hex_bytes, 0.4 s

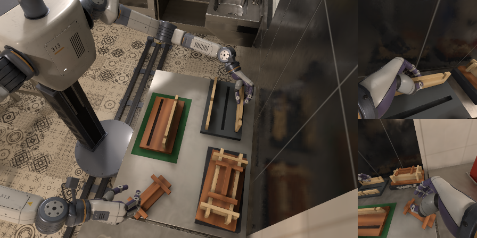R -144 751 198, 37 64 67, 88 0 -48, 27, tips 15 25 124, 21 68 125, 4 68 125, -12 68 121, -28 70 109. L 288 871 630, -16 64 -75, -98 1 22, 7, tips 16 -35 124, 21 -57 125, 4 -56 125, -12 -56 122, -28 -55 109. Base. Camera 945, 1 85 53, 100 -1 0

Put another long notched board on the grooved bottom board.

800800800800800800B56800800800800800800800800800800800800800800800AD1A4F6EB7D47EB7FFFFF8008008007FB80F7F58008008007FC7EE80D800800800800800800
